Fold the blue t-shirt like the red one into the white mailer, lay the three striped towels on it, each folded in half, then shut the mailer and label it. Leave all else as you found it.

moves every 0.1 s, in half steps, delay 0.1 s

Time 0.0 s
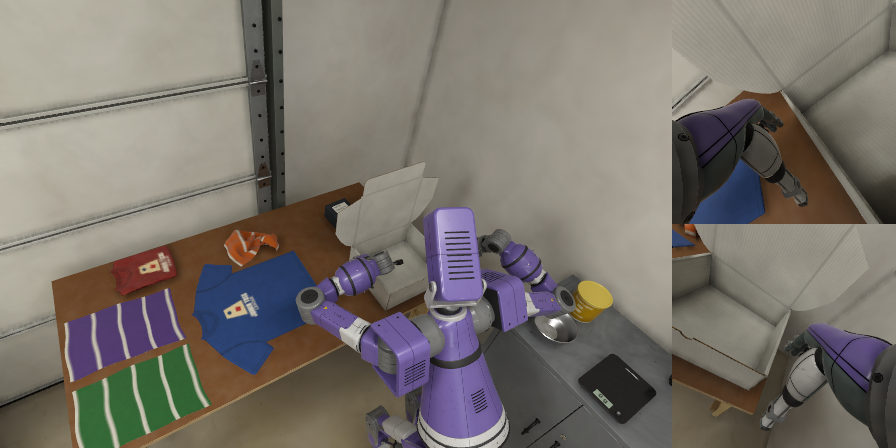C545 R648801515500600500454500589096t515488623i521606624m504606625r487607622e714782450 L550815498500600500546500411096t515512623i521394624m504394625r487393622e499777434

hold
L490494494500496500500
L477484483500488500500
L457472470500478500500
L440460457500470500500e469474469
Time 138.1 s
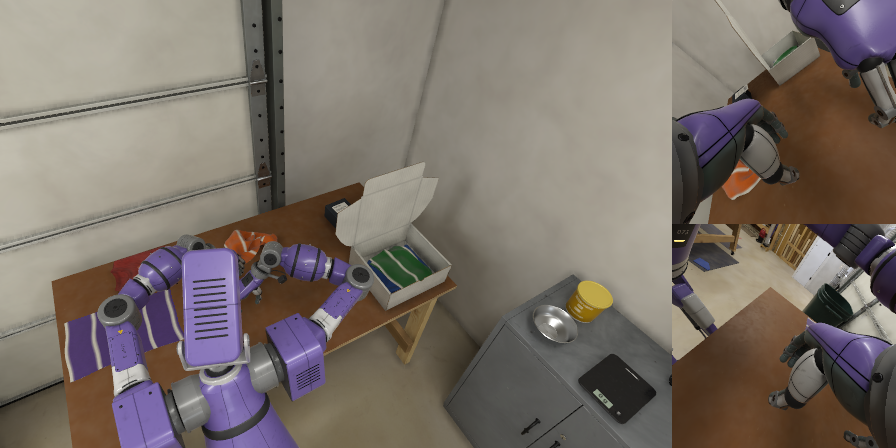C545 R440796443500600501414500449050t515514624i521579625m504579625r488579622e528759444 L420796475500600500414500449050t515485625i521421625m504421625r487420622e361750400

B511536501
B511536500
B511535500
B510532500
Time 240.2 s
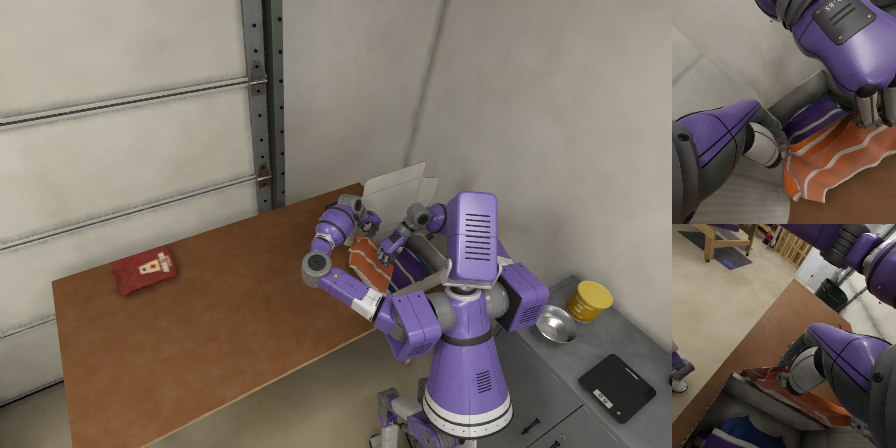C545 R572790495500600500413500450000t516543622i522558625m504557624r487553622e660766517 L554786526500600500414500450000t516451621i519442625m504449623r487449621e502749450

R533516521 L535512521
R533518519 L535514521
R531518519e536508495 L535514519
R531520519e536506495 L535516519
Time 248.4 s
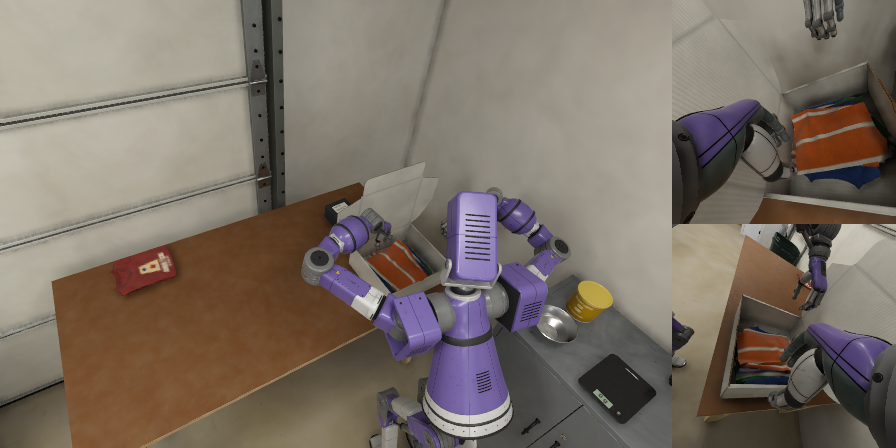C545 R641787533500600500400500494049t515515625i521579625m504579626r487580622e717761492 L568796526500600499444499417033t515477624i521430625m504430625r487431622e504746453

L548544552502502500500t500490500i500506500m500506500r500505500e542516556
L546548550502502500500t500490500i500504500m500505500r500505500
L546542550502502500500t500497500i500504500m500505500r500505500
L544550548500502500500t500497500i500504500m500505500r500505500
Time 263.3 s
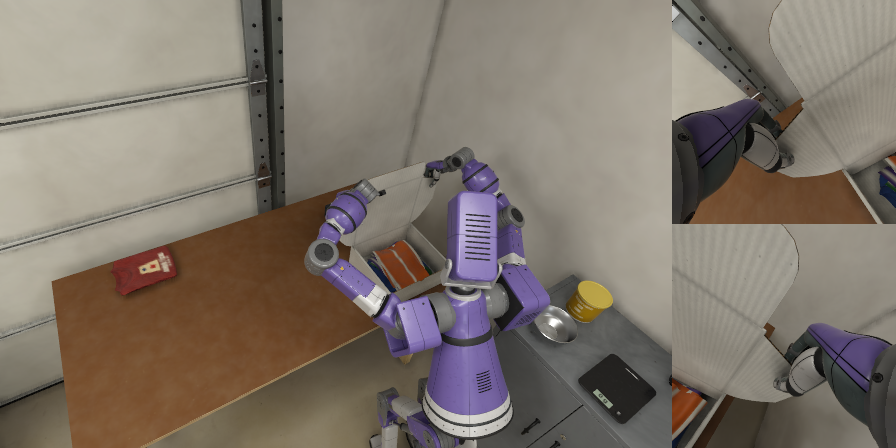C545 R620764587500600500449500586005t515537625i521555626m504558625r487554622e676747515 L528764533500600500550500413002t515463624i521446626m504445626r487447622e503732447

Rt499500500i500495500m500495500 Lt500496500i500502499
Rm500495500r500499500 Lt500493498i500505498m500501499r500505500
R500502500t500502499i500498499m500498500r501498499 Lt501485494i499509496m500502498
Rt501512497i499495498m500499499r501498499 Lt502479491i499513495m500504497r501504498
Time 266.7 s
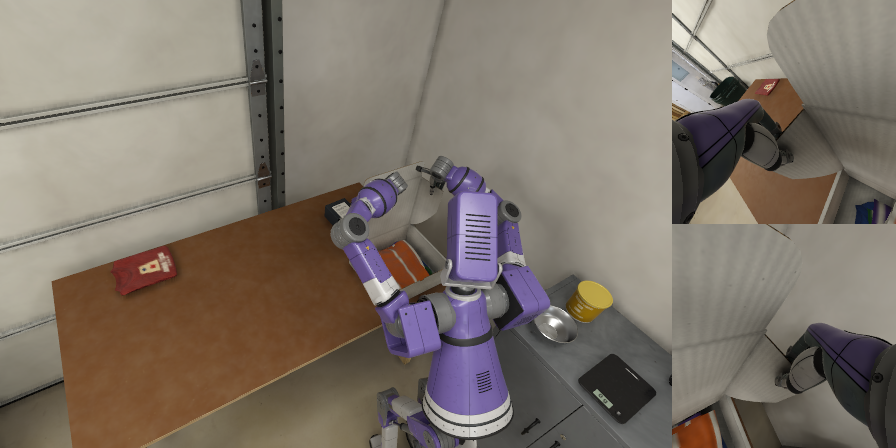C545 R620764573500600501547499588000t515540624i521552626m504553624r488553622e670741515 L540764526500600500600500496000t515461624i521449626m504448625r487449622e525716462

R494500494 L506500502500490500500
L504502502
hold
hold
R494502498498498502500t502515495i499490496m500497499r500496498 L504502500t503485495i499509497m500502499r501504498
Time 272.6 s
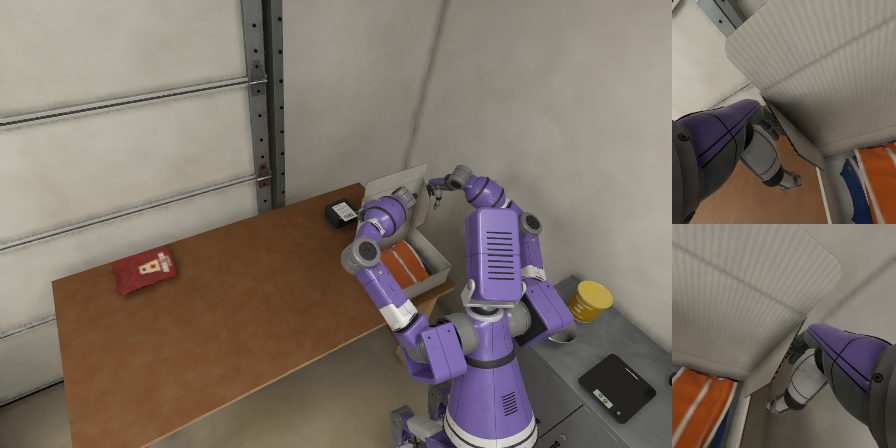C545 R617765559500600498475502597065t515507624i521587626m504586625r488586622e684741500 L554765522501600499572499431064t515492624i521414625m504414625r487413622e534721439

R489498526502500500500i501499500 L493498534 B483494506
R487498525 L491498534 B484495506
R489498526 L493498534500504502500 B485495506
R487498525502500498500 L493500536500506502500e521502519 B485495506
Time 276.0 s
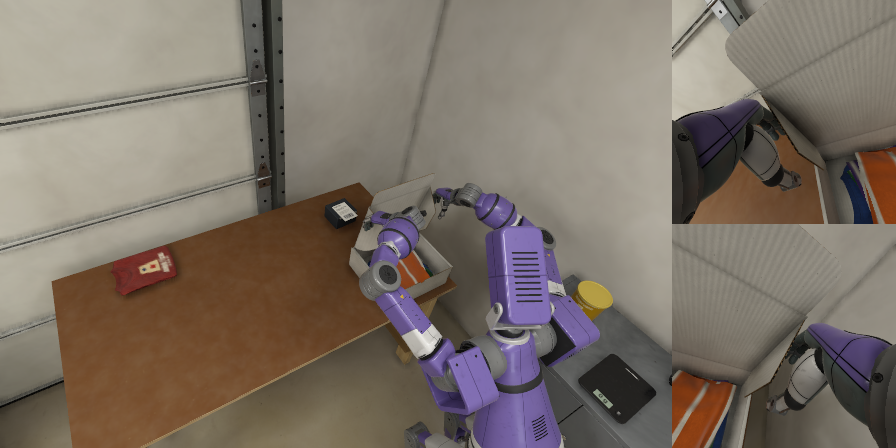C545 R622769549492599514476484596064t515507624i521587625m504586625r488586622e699749487 L559769512492599515571516431064t515492624i521414625m504414625r487413622e544724420

R513524467512496506500i500499500 L521524469512502508500
R513526467512498506500 L521526471512502508500i500501501
R515528467514498507500e547516486 L521528469512502508500
R515530469514496507500 L521528471512502508500
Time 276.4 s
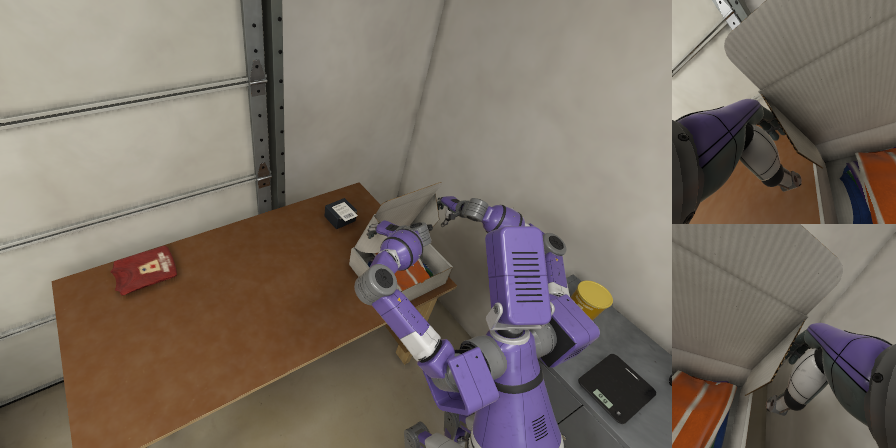C545 R626774543486596523477474594064t515507624i521587625m504586625r488586622e709753484 L563774506487596524570526434064t515492624i521413626m504414625r487413622e541725417

R513530471514496507500 L517530473512502508500
R513532471514498507500 L517532473512502508500i501501500
R513534473512498504500 L517532473512502508500
R513534473512498504500 L515534475512500508500i501501499e504508508
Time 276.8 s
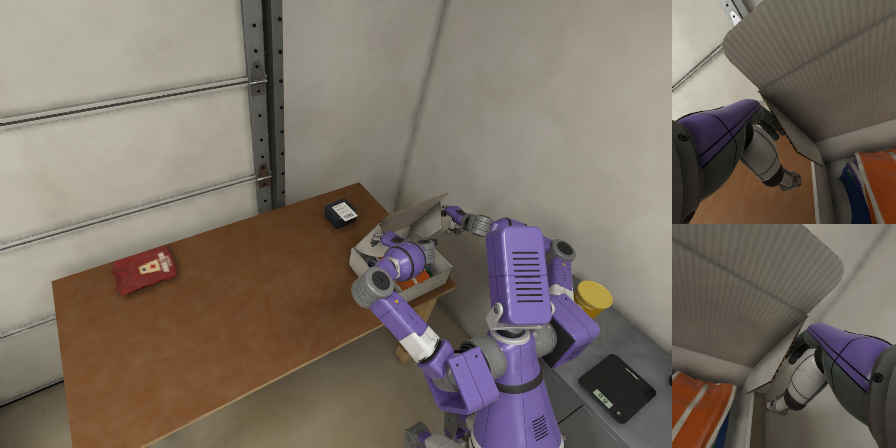C545 R629780538481592533478463590064t515507624i521587625m504586625r488586622e717757481 L566780500482593533568536436064t515492624i521414626m504414625r487413622e539727417

R513534475514498507500 L515534477512500508500
R513536475514498507500i501499500 L515534475514502511500
R513536477514498507500 L515536475514502511500
R513538479514500507500 L513538479512500508500
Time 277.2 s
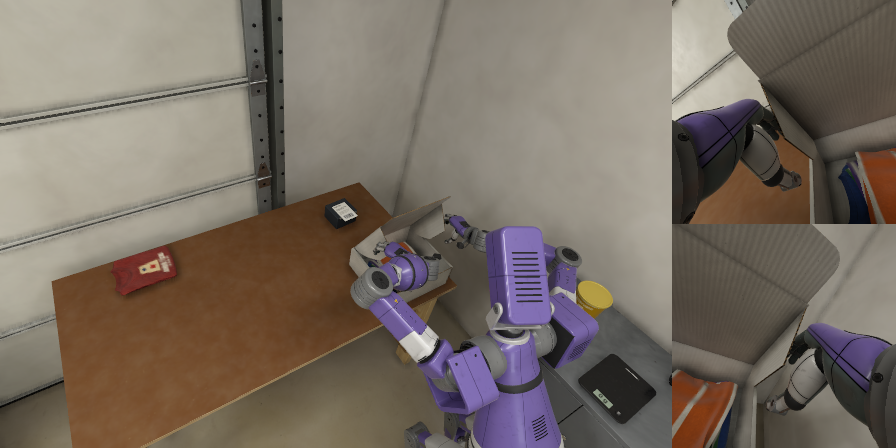C545 R632786533476588541480454586064t515507624i521586625m504586625r488586622e724763477 L569787495476588542565547440063t515492624i521414625m504414625r487413622e540730419

R513538481514500507500 L509538480512500508500
R513540483514498507500 L509538480512500508500e509522520
R513536485512500506500 L509536480512500506500i500499500
R511530486510500506500i499500500 L509530486512500506500i499499500
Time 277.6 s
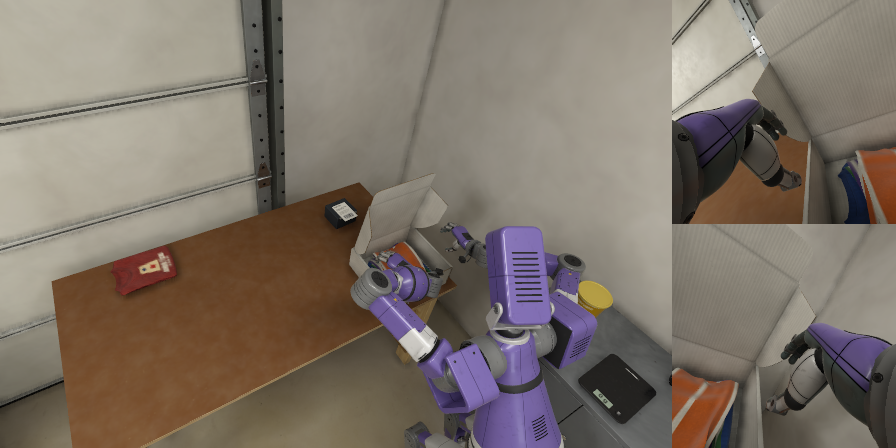C545 R634794529471582549482445581064t515507624i522586625m504586625r488586622e728768474 L571794491471582549562555445063t515492624i522415625m504414625r487413622e541735423

R506522490508500504500 L504524490508500504500
R502512496 L502512496
R500506498 L500506498
hold
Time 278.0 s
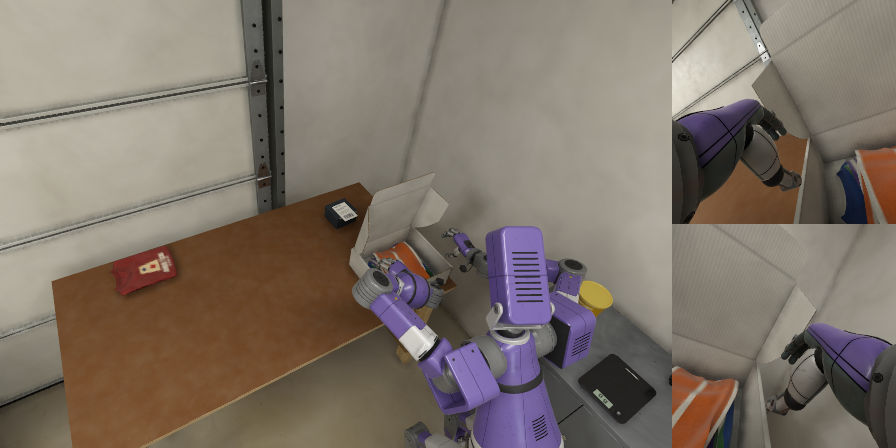C545 R635798528469579553484441579064t515507624i521586625m504586625r488586622e729770472 L572798490469579553561559447064t515492624i521414625m504414625r487413622e542739425

hold
L504480506500504502500
L507460512500508502500i500501500m500501500r500501500e498468488
L513434521498514502500e497452478
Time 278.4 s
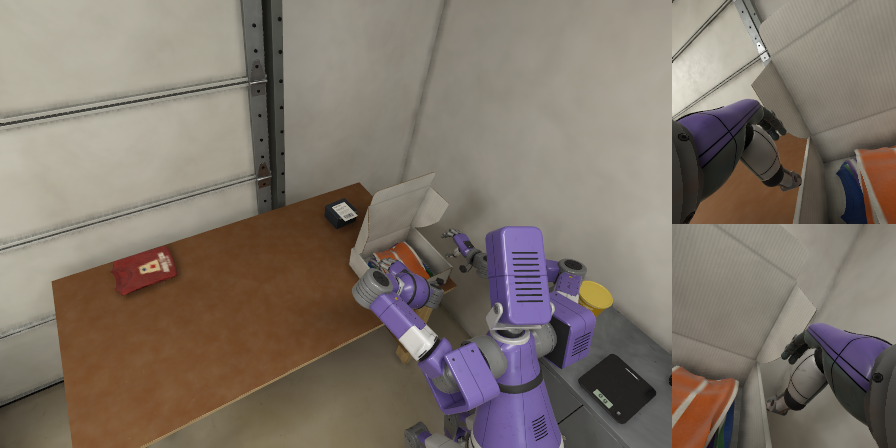C545 R635798528469579553484441579064t515507624i521586625m504586625r488586622e729770472 L572796491470579554559560446064t515492624i521414625m504414625r487413622e542736424

L517418527498518502500t500499500e495444470
L519410529498520502500e493442464
L519408531498522502500i500501500r500501500e496446462
L517408531498520502500t500499500m500501500e495454464
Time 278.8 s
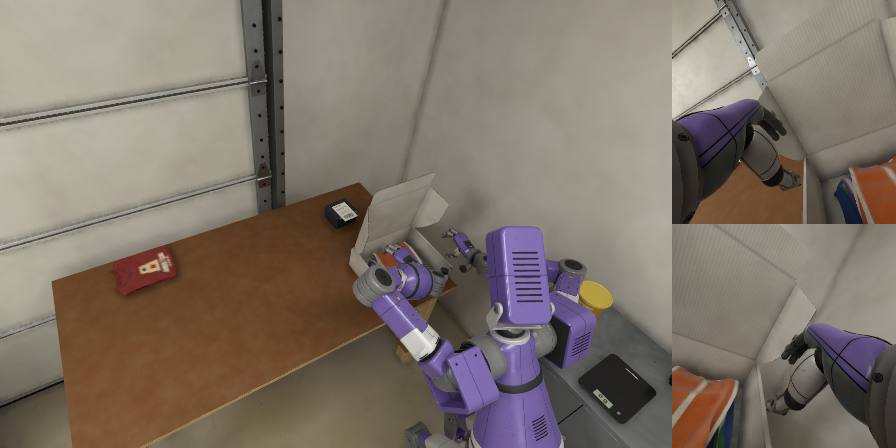C545 R635798528469579553484441579064t515507624i521586625m504586625r488586622e729770472 L576779496476579556551560438062t515492624i521415625m504415625r487414622e541724417

R500498500 L517408533498520502500m501500500r500501500
L512410539498518500500t500499500i500501500m500501500e491484476
L506414542498512500500t500498500i500502500m500502500r500502500e496490488
L498416548498506500500t500495500i500503500e508484496
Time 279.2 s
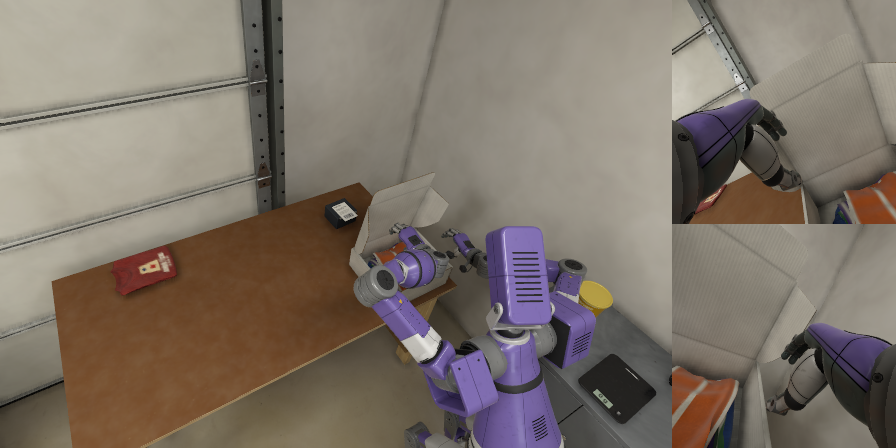C545 R635798527469579553484441579064t515507624i521586625m504586625r488586622e729770472 L579760504482580557542559431061t515491624i521416625m504415625r487415622e540719412

L494418554t500497500m500502500
L492420558498502498500t500496500i500503500r500501500e517496517
Re500492502 L490420560t500499500i500501500m500502500r500502500
L488424560498500498500t500496500i500502500
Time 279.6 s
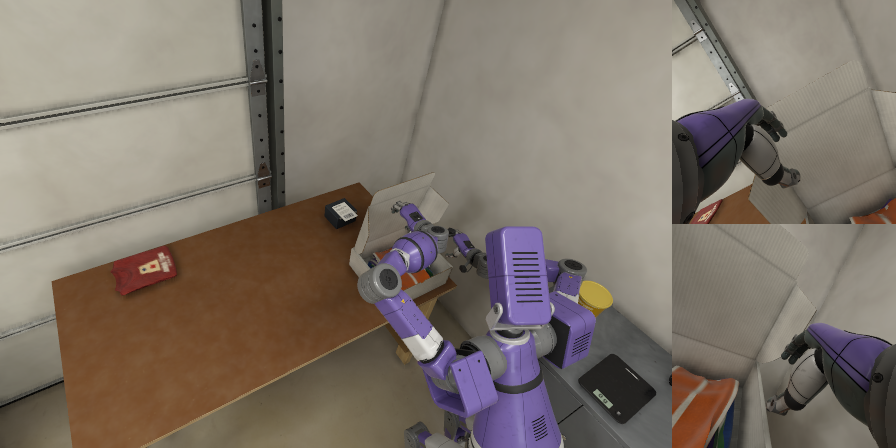C545 R635798528469579553484441579064t515507624i521586625m504586625r488586622e729769472 L578743515484581556541557429054t515487624i521419625m504417625r487417622e544717415

L488424560498500498500t500499500m500503500r500502500
L487442562t500496500i500503500m500501500r500502500
L483466561500500498500t500499500m500502500r500502500
L481502563t500496500i500505500m500505500r500505500
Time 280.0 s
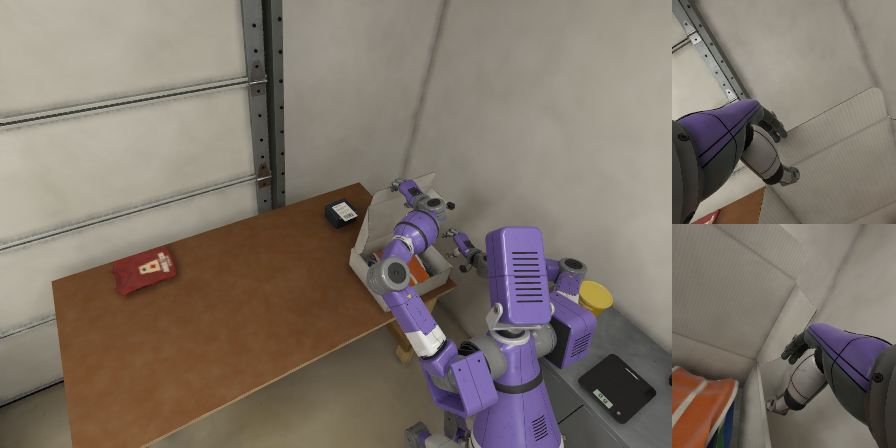C545 R635798527469579553484441579064t515507624i521586625m504586625r488586622e729769473 L575730527485583554542555427049t515485624i521421625m504420625r487419622e552715421

L479530561t500496500i500505500m500508500r500508500
L484544549m500505500r500505500e515524529
L489540534t500496500i500504500m500505500r500506500
L497524516t500497500i500504500m500504500r500504500
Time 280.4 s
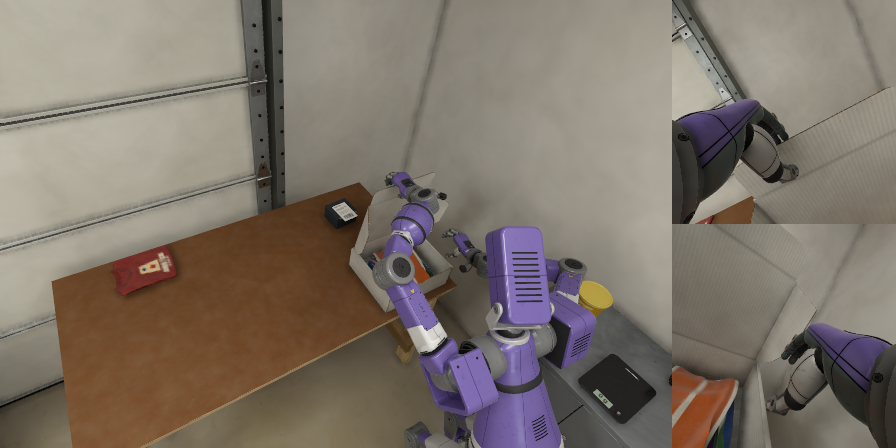C545 R635798528469579553484441579064t515507624i521586625m504586625r488586622e729769473 L572735539486583554542555427040t515481624i521426625m504426625r487426622e555720427

Lt500496500i500504500m500504500
Lt499500500i501500500m500501500
L500500500t500495499i500502500m500502499r500505500
Lt500499500m500503500r500503500
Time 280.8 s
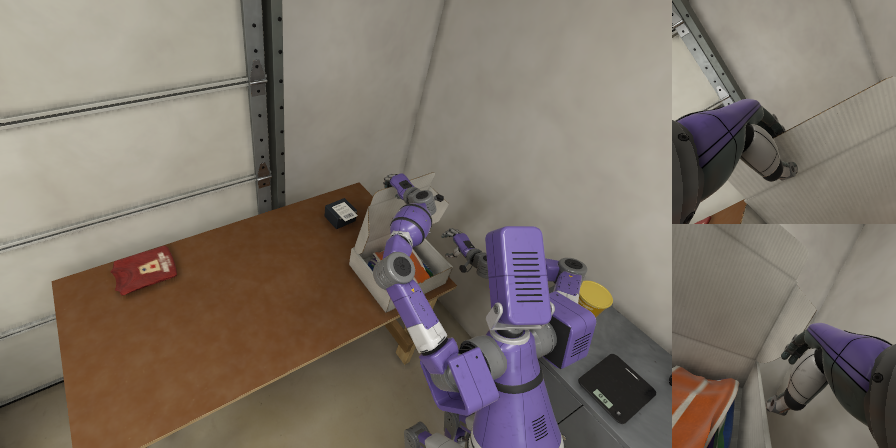C545 R635798528469579553484441579064t515507624i521586625m504586625r488586622e729769473 L572737540486583555542555428033t515478624i521429625m504430625r487430622e555721428

Lt500496500i500504500m500505500r500506500
Lt500497500i500504500r500506500
Lt500496500i500504500m500505500r500506500
Lt500496500i500504500m500505500r500506500
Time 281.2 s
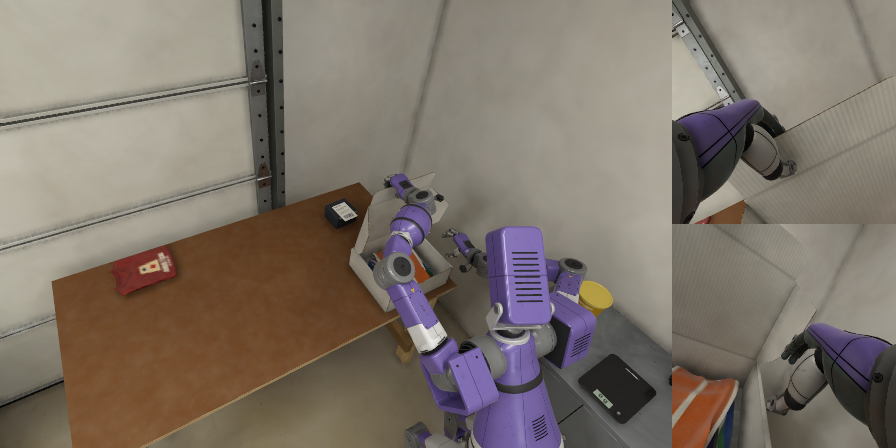C545 R635798528469579553484441579064t515507624i521586625m504586625r488586622e729769473 L572737540486583555542555428025t515474624i521433625m504435625r487437622e555721428

Li500504500m500505500r500506500
Lt500496500i500504500m500505500r500506500
Lt500496500i500504500m500505500r500506499
Lt500496500i500504500m500505500r500506499
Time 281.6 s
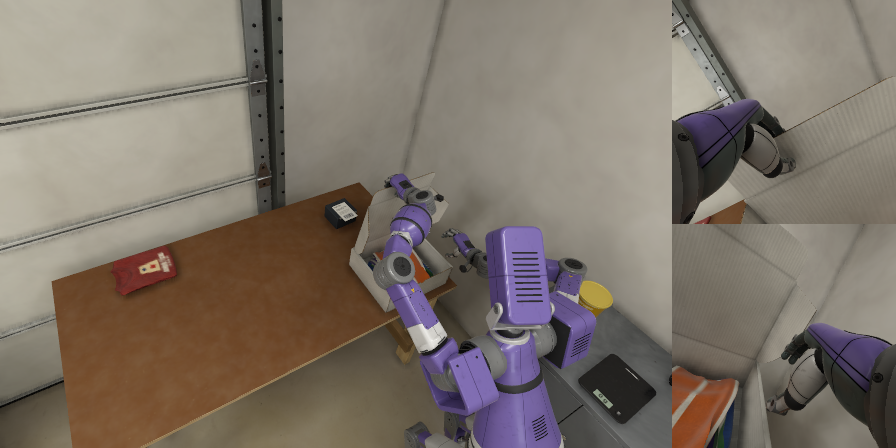C545 R635798528469579553484441579064t515507624i521586625m504586625r488586622e729769473 L572737540486583555542555428015t515470624i521438625m504441625r487444622e555721428

Lt500496500i500504500m500505500
Lt500496500i500504500m500505500
Lt500496500i500504500m500505500r500501500
Lt500501500i500505500
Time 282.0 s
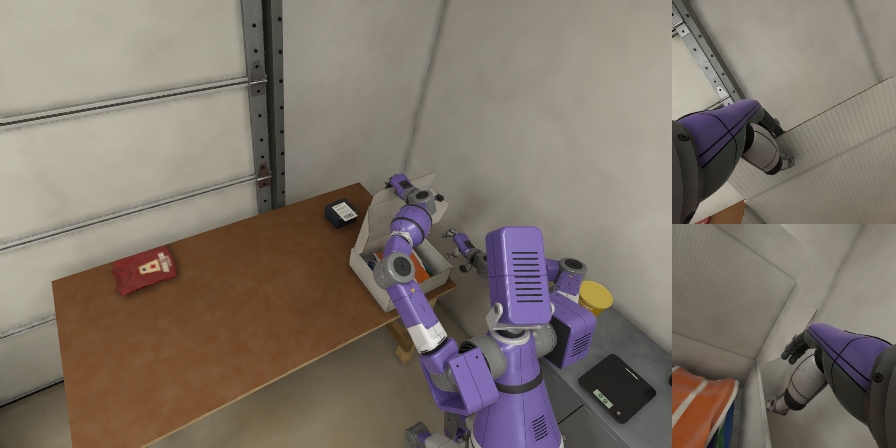C545 R635798528469579553484441579064t515507624i521586625m504586625r488586622e729769473 L572737540486583555542555428006t515466624i521443625m504447626r487448621e555721428

Li500505500
Li500505500
Lt500493499i500501499m500502499
Lt501487497i500503498m500503498r500501500
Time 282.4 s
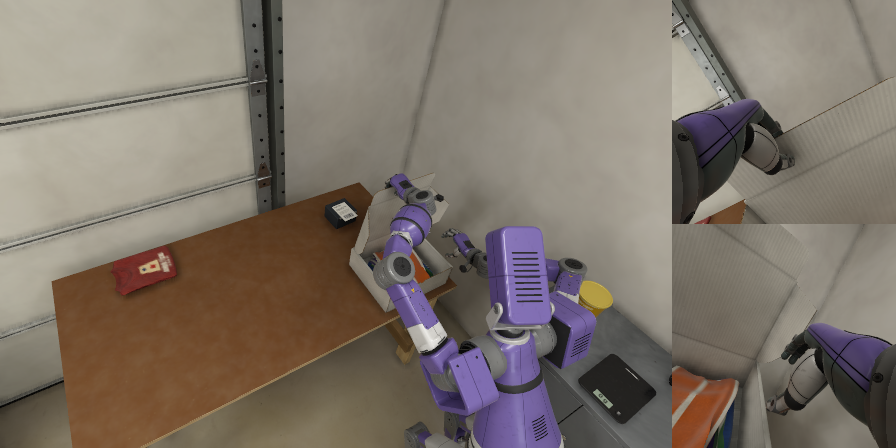C545 R635798528469579553484441579064t515507624i521586625m504586625r488586622e729769473 L572737540486583555542555428003t515467624i521448626m504449626r487449621e555721428

Lt501483495i500505497m500504498
Lt501486495r501502499
Li499507497m501506497r501503498
hold
hold
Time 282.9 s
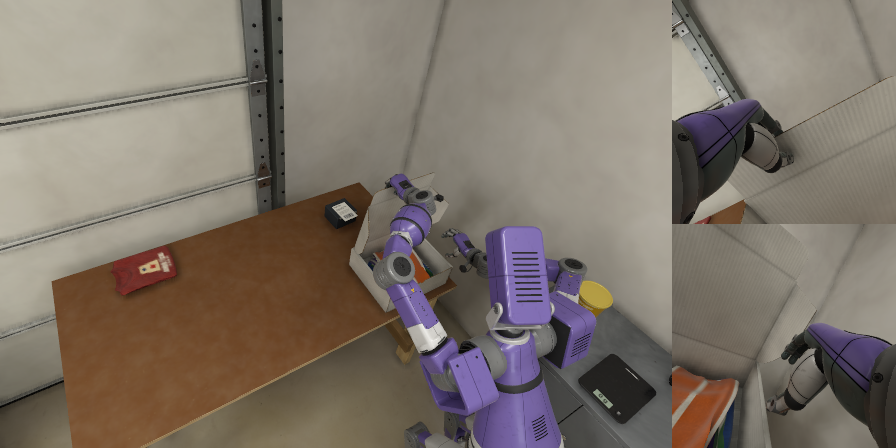C545 R635798528469579553484441579064t515507624i521586625m504586625r488586622e729769473 L572737540486583554542555428000t516463624i521448624m504450625r488449621e555721428

L502498496504498502500t501487496i500506498r500502499
L506500492508498504500
L508502488514500509500
L507504484518500511500
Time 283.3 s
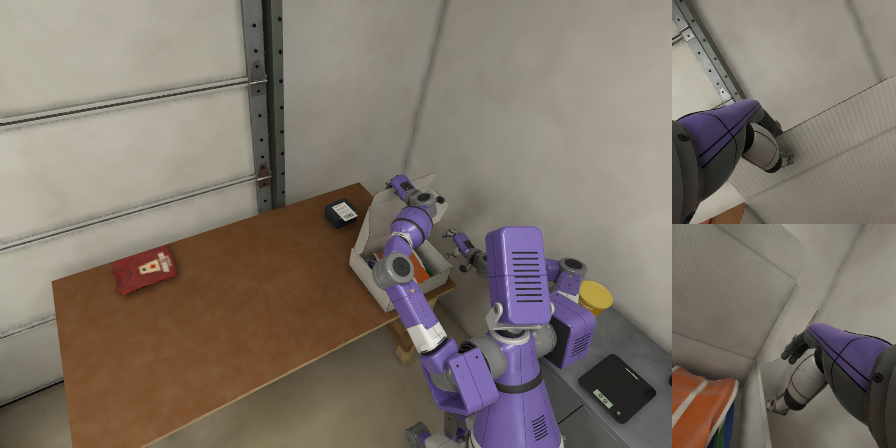C545 R635798528469579553484441579064t515507624i521586625m504586625r488586622e729769473 L572737539483579559540560431000t516463624i521448625m504450625r487449621e554721427

L509508484519498513500
L511508484521500513500
L509510486521500513500
L509512486519500513500e490510498
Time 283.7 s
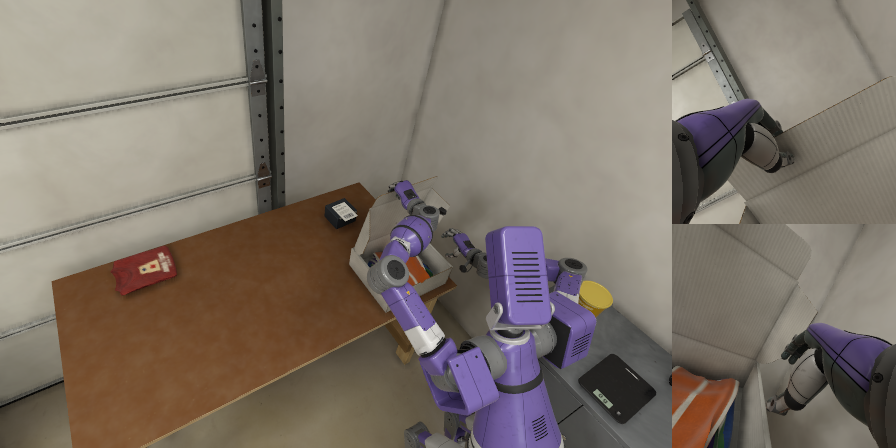C545 R635798527469579553484441579064t515507624i521586625m504586625r488586622e729769473 L574738536476568570535573441000t516464624i521448625m504450625r487449621e550723425

L507514486519500513500e492510500
L506516488521500513500e492514502
L506520490521498513500
L506522492521498513500
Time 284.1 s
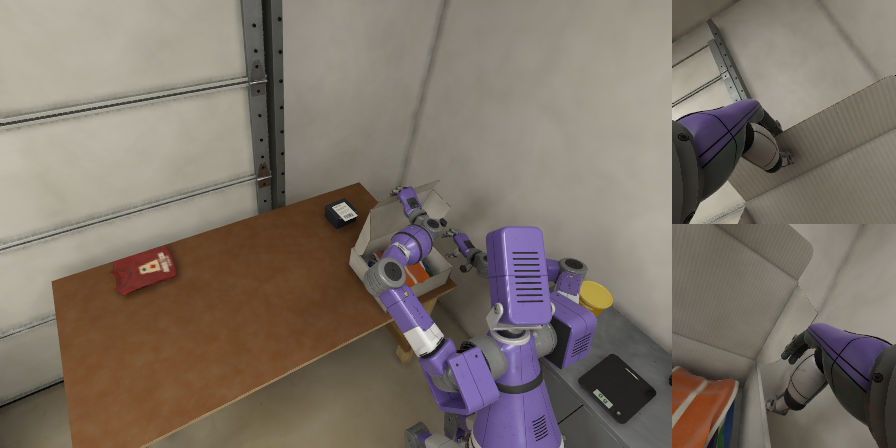C545 R635798527469579553484441579064t515507624i521586625m504586625r488586622e729768473 L576740533471555579528583452000t516463624i522447625m504450625r487449621e548725425

L504524492521500513500
L502528494521500513500
L502530496521500513500
L502532498519498513500e503526514
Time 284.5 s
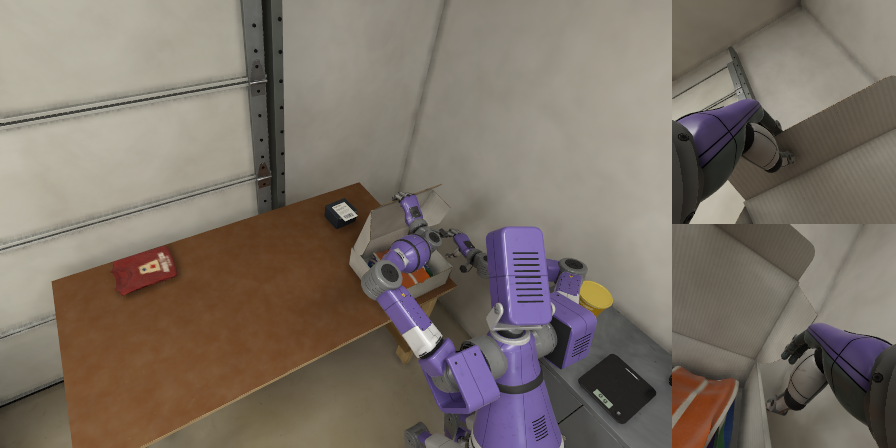C545 R635798527469579553484441579064t515507624i521586625m504586625r488586622e729769473 L577742531467539586520592466000t516462624i522447625m504449625r487448621e547731427

L500532500519498513500e505524514
L500534500519500513500e509528518
L500536502519500513500
L498536504518500511500
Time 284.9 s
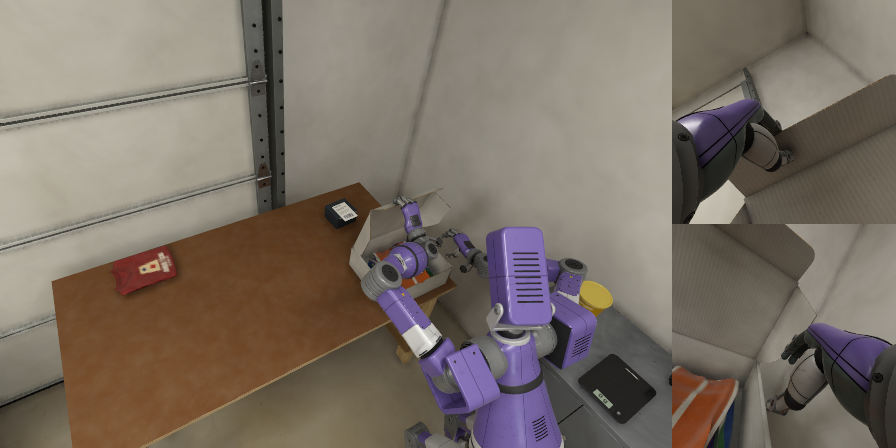C545 R635798527469579553484441579064t515507624i521586625m504586625r488586622e729769473 L578745529465522591512597480000t516460623i522446625m504448626r487447622e548735429

L498530506510498506500m500509496
hold
hold
L496516508498500500500
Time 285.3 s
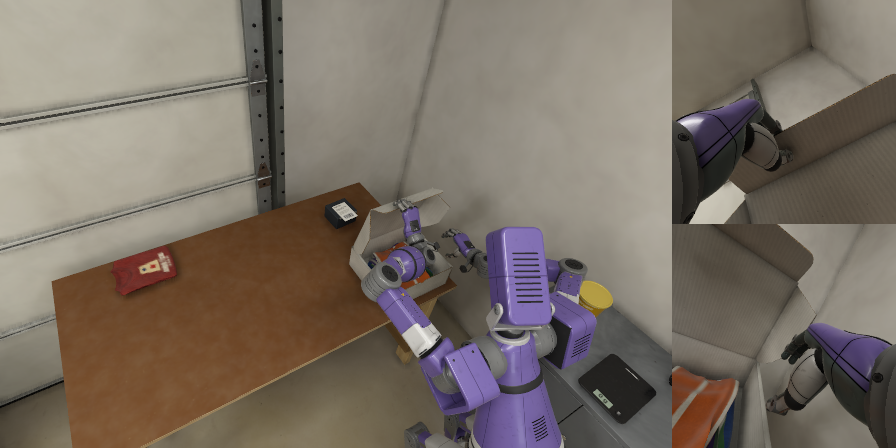C545 R635798527469579553484441579064t515507624i521586625m504586625r488586622e729769473 L578746529463516592509599486000t516460623i522446625m503447626r487446622e549737430

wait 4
Lt501492497m501510495r501505498
hold
hold
L496518508498498500500
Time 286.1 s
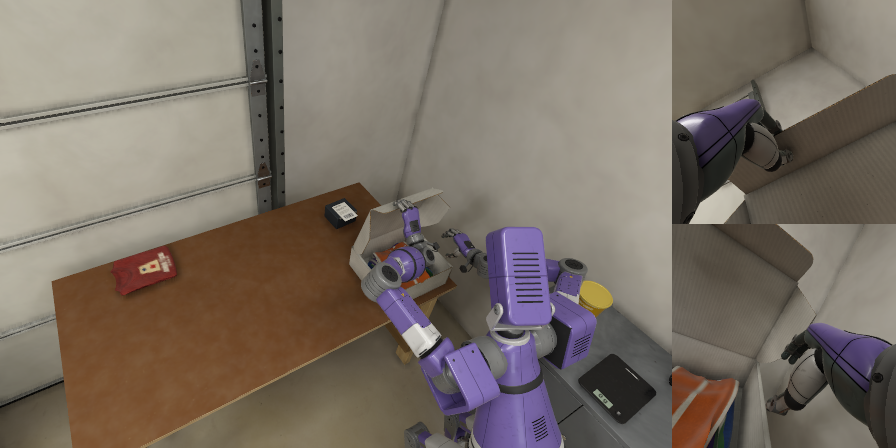C545 R635798527469579553484441579064t515507624i521586625m504586625r488586622e729769473 L578746529464515592508599487000t516460623i522446625m502447626r487446622e549738430

L494520510502498502500t501486495i498512495m502513493r501507497
L491522514504500504500t501485494i498513494
L489524516504500504500m503514493
L489526518504498502500m504514493
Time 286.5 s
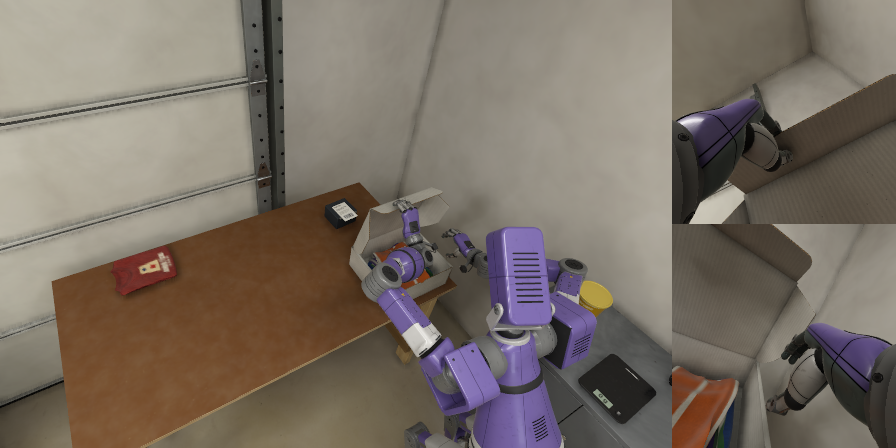C545 R636798527469579553484441579064t515507624i521586625m504586625r488586622e729769473 L578747530464510593505599491000t515460623i520447625m501448626r487447622e549739432

L489526518504498502500t502484494
L489526516
L491526514500500500500t501488496i500508497m500510495r501505498
L494526510t500495498i500503499m499504498r500501499
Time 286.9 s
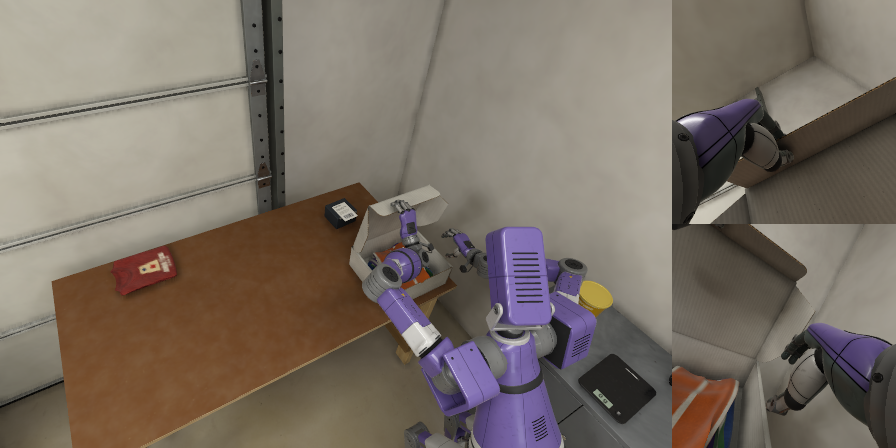C545 R635798527469579553484441579064t515507624i521586625m504586625r488586622e729769473 L576750532463507593503600494000t516461624i520448624m506448626r487448621e550743433

L496528506496500498500t500500499i500499500m499499500r500499500e506508506
L498528504490498494500t500501500i500498500m499499500r500498500
L498528504486498491500t500499500i499500500m499501500r500501500
L498528504484500491500t499500500i500501500m499502499r500501500
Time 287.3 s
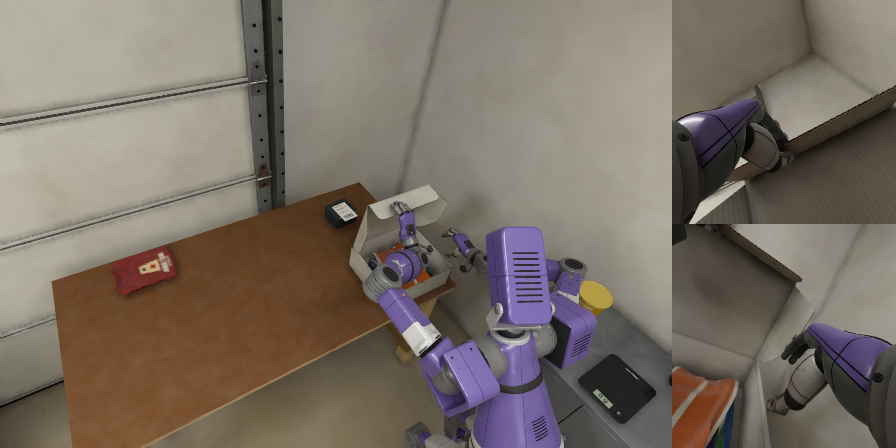C545 R635798527469579553484441579064t515507624i521586625m504586625r488586622e729769473 L576753532463511592506599491003t515462624i520444625m505443628r487444622e550743433

L498528504484500491500t500502499i500499499m499501498r500499499
L498528504484500491500t500510500i500492499m500492497r500492499
L496530504482500491500t500504500i501498499m500499497r501497498
L496528504482500491500t500509500i501494499m500496496r501494498
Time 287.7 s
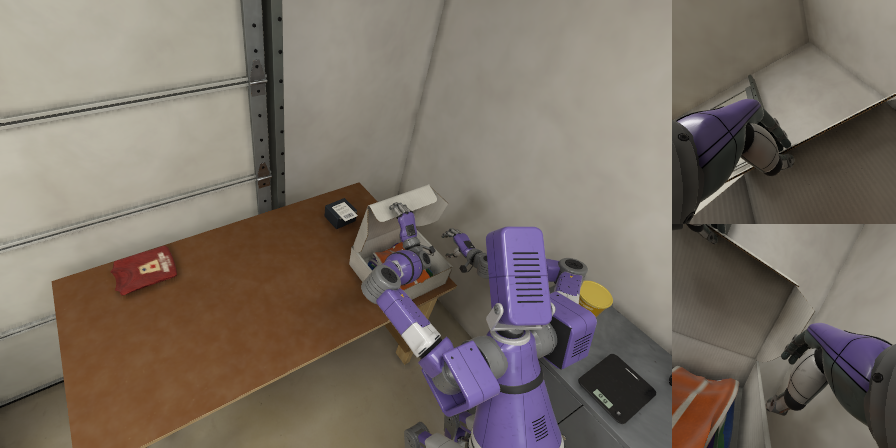C545 R635798527469579553484441579064t515507624i521586625m504586625r488586622e729769473 L576757532464521591511598482019t515469624i520437625m504433627r486435622e549743432

L496524504484498491500t500505500i501496499m500500496r502496498
L496522504486498491500t500510501i501489499m500495496r502491498e500498500
L498522504486500491500t500505500i501492499m500500497r501495499e498496498
L498522504488500494500t500508501i501489500m500497498r501492499e500500500
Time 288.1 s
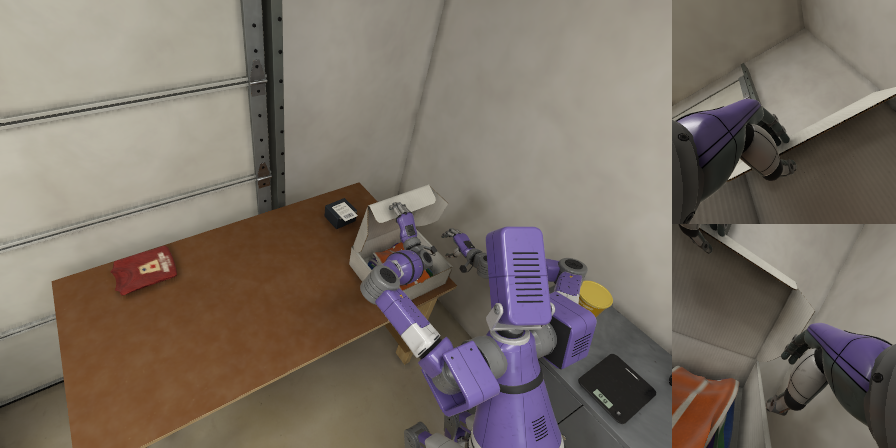C545 R635798527469579553484441579064t515507624i521586625m504586625r488586622e729769473 L576760532465530589515595474037t515477624i521427624m504423624r488425620e549742432

L498520502t500504500i500492499r500495500
L498518504494500498500i500495500m500504498
Li500500501m500508499
Li499504501m500511499r500502501
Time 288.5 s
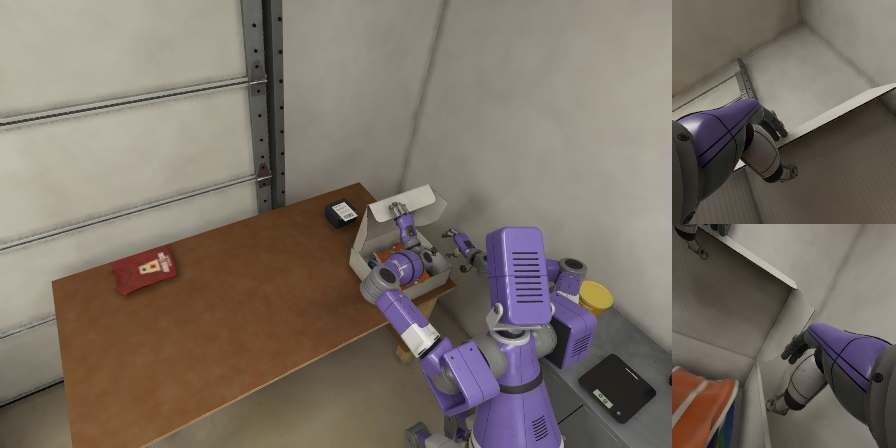C545 R635798527469579553484441579064t515507624i521586625m504586625r488586622e729769473 L577761532466532588516595472047t515481624i522420624m504417624r488419620e548742431

Li499505501m500512500r500503501
Li499505500m500514499r499505501
Li500505500m500515499r499505500
Li500504500m500515498r499505500
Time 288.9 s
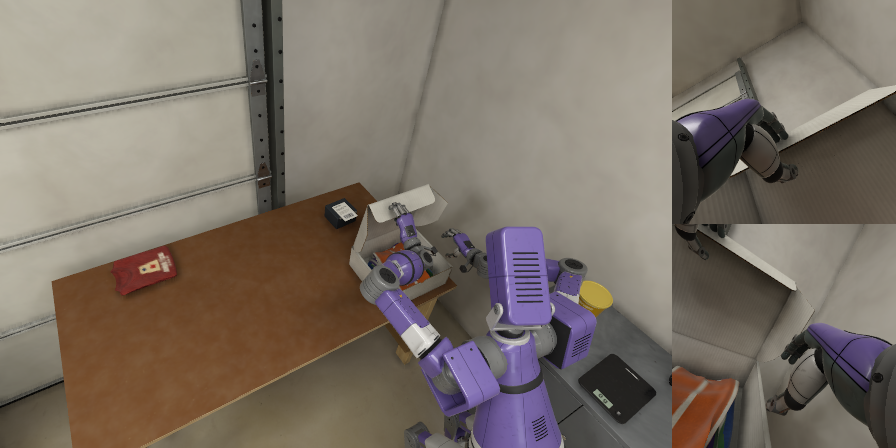C545 R635798527469579553484441579064t515507624i521586625m504586625r488586622e729769473 L577761532466532588516595472043t515481624i521425625m504420625r488423621e548742431

L496512504i500502500m500515498
Li500499500m500515498
hold
Lm500514497r500499500
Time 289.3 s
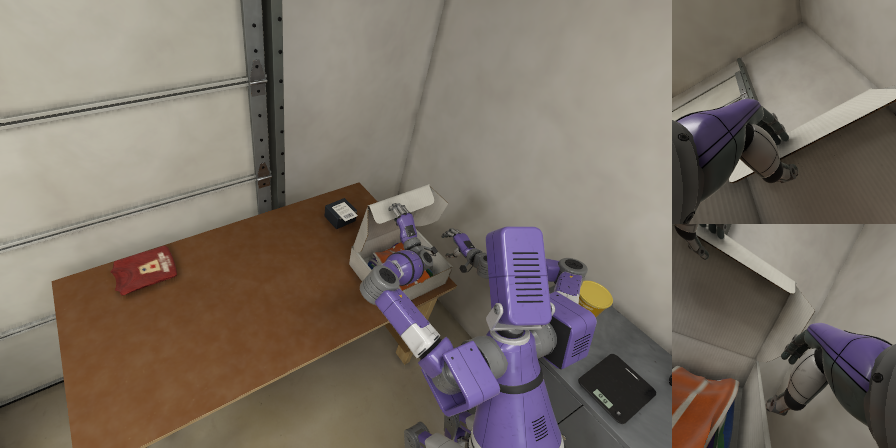C545 R635798527469579553484441579064t515507624i521586625m504586625r488586622e729769473 L577761532466532588516594472039t515481624i521426625m504428625r487426621e548742431

hold
Lm501507498
Lm501504499
L498504502t500501500i500499500m501502499r500499500
L500498500m500500499
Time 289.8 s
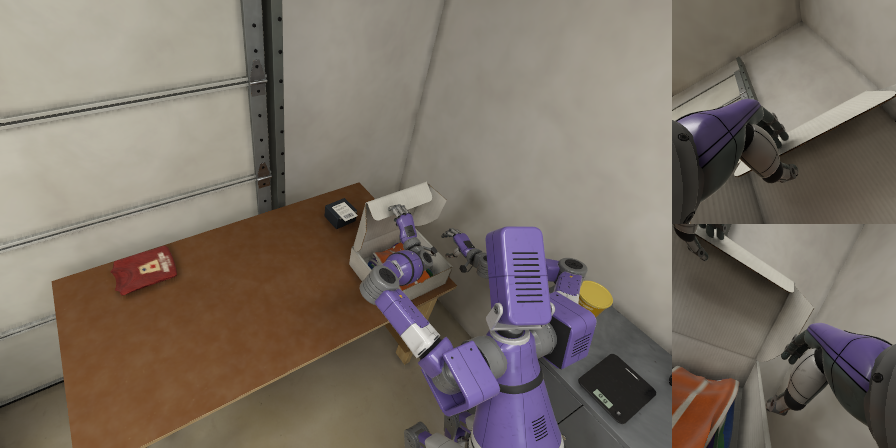C545 R635798527469579553484441579064t515507624i521586625m504586625r488586622e729769473 L576761532466533588517594471037t515481624i521425625m504431624r487425621e548742431

L502488496t500503500i500497500m500497500r500496500
L504476492m500496500
L504468492t500504500i500497500m500495501e496474490
L502464492i500497500m500494500r500497500e502472494
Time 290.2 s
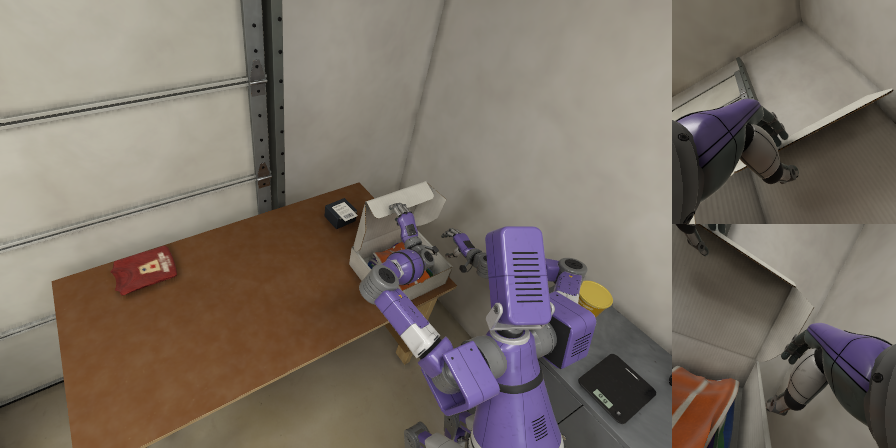C545 R635798527469579553484441579064t515507624i521586625m504586625r488586622e729769473 L577757530466533588517594471044t515483624i521423625m504426624r487422621e548739430

L502464490496500498500t500503500i500497500m500494500
L505470482492502494500t500503500i500497500m499494500r500497500
L505472474488504492500t500503500i500497500m499495501r500497500
L505476470486504489500t500504500i500497500m500496501r500497500
